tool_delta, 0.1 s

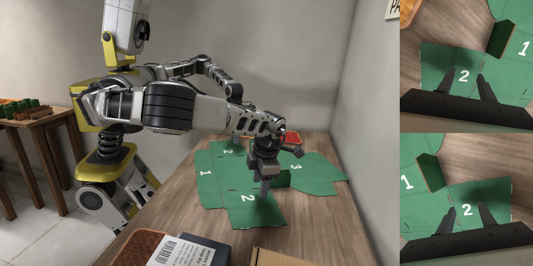R 168 409 560, -1 99 16, 8 16 -98, 50. L 140 408 898, 2 99 -16, 8 -16 -98, 50. Base. Camera 465, -1 38 92, 100 3 0

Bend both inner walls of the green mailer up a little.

R485548503495500500500 L485452503506500500500 B500500500
